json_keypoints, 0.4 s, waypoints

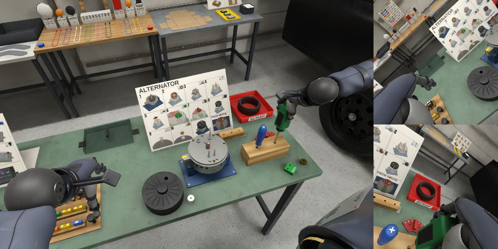R 455 -266 238, 4 1 -100, 87 -50 3, 35, tips 2 23 122, 22 69 125, 6 76 126, -13 67 122, -28 68 109. L 461 400 322, 0 0 -100, -94 34 0, 96, tips 15 12 123, 24 -106 124, 6 -106 125, -10 -40 66, -22 -39 59. Base. Camera 119 323 804, 62 -33 -71, -51 -86 -4
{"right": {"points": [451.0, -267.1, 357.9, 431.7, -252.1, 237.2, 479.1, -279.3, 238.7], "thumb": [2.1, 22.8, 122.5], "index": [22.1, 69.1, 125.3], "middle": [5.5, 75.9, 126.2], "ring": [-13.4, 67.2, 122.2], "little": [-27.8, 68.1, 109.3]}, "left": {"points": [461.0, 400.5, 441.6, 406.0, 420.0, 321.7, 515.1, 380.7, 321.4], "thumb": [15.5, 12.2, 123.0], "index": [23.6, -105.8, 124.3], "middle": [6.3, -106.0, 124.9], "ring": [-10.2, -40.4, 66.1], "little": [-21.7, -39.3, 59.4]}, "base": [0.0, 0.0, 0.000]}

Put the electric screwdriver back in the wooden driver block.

{"right": {"points": [450.5, -267.4, 315.7, 437.9, -256.2, 195.3, 472.4, -276.0, 196.4], "thumb": [11.7, 60.6, 108.1], "index": [20.0, 48.4, 117.9], "middle": [4.1, 60.0, 121.0], "ring": [-12.3, 62.1, 120.6], "little": [-27.7, 68.0, 109.3]}, "left": {"points": [460.2, 400.4, 442.0, 405.2, 419.8, 322.1, 514.4, 380.6, 321.8], "thumb": [15.7, 11.4, 123.4], "index": [23.5, -105.6, 123.9], "middle": [6.2, -106.9, 124.7], "ring": [-10.3, -40.4, 65.4], "little": [-21.2, -38.7, 58.6]}, "base": [-0.1, 0.0, 0.000]}
